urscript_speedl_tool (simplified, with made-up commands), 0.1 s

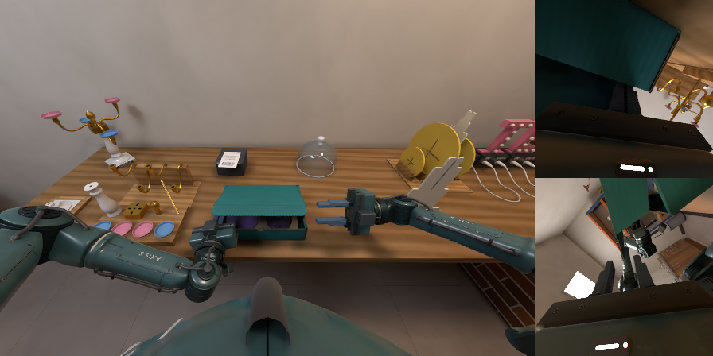R 138 366 283, -100 -1 -5, 1 90 -44, 34. L -140 441 340, -4 20 98, -99 15 -7, 3. Base. Head 0 41. Camera 525, 0 66 75, 100 0 0

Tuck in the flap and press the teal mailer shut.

right: speedl(in_tool([-0.001, 0.012, 0.066, 0.00, 0.00, 0.00]), a=5)
right: rq_move(189)
left: speedl(in_tool([0.000, 0.000, 0.000, 0.00, 0.00, 0.00]), a=5)
left: rq_move(245)
set_base([0.000, 0.000, 0.00])
set_head([0.00, 0.00])
